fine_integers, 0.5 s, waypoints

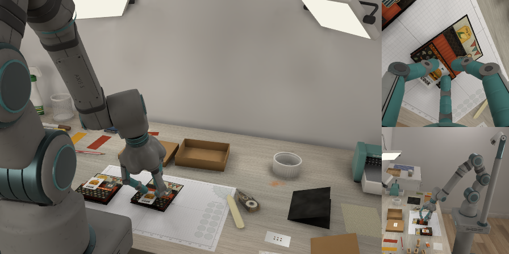R 403 -46 796, 28 -7 -96, 38 -91 18, 27, tips 0 -24 179, 19 12 178, -20 12 179. Camera -411 -406 1408, 86 26 -43, 30 -95 1
40274,-4626,79581,29229,6128,3944,2713,0,-2381,17890,1931,1171,17802,-2020,1241,17861

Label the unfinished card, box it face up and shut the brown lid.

40724,-4742,79525,29598,4010,4291,2486,0,-2256,17842,1966,1159,17833,-1896,1070,17782
